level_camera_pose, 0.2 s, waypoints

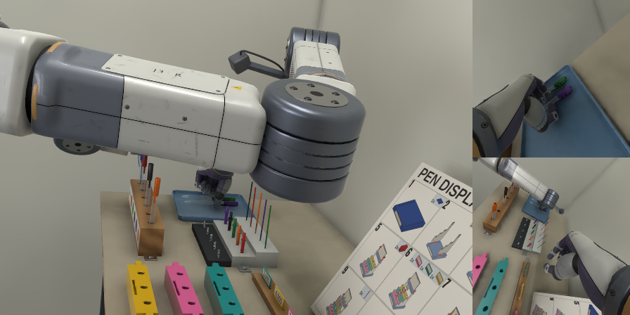R 103 242 982, 0 100 0, 4 0 100, 3, tips 15 34 124, 16 60 125, 6 44 74, -10 40 66, -21 39 60. L 4 464 1410, -11 98 14, 19 16 -97, 0, tips 18 -36 106, 18 -57 107, 7 -43 74, -10 -40 66, -21 -39 59. Camera 1245, 3 23 97, 99 -13 0
R526561496500600500504500600003t500500500i500500500m500500500r500500500l500500500 L501616602489598514519516403000t500500500i500500500m500500500r500500500l500500500

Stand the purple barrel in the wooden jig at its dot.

Ri500501500 Lt500497499i501503499m500500497r500500497l501500497
